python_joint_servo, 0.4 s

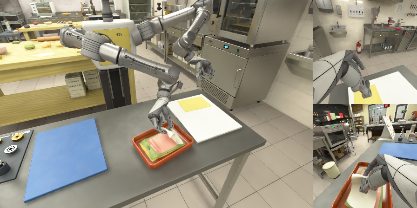R joints 99 8 -101 56 -119 85 -13, 754 62 73, 63 13 -77, 19 -98 -1, 0, tips 18 41 122, 20 59 125, 7 49 68, -11 47 60. L joints 104 86 -111 128 -129 85 -13, 552 413 157, 59 -4 -81, -6 -100 0, 24, tips 15 -23 122, 17 -79 123, 7 -47 81, -11 -43 71. Torso joints 690. Base. Camera 1183 -170 550, -76 33 -57, 40 91 -1
right.servo_j([1.725, 0.141, -1.756, 0.984, -2.078, 1.491, -0.225])
right.gripper.move(0.000)
right.move_thumb(0.018, 0.041, 0.122)
right.move_index(0.020, 0.059, 0.125)
right.move_middle(0.007, 0.049, 0.068)
right.move_ring(-0.011, 0.047, 0.060)
left.servo_j([1.820, 1.503, -1.932, 2.233, -2.255, 1.478, -0.224])
left.gripper.move(0.024)
left.move_thumb(0.015, -0.023, 0.122)
left.move_index(0.017, -0.079, 0.123)
left.move_middle(0.007, -0.047, 0.081)
left.move_ring(-0.011, -0.043, 0.071)
torso.move(0.690)
base.move(0.000, 0.000, 0.000)

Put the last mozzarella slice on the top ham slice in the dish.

right.servo_j([1.688, 0.192, -1.788, 1.034, -2.103, 1.455, -0.195])
right.move_thumb(0.019, 0.049, 0.120)
right.move_index(0.021, 0.050, 0.120)
right.move_middle(0.007, 0.048, 0.068)
right.move_ring(-0.011, 0.046, 0.060)
left.servo_j([1.819, 1.504, -1.932, 2.233, -2.255, 1.478, -0.224])
left.move_thumb(0.015, -0.022, 0.122)
left.move_index(0.016, -0.080, 0.123)
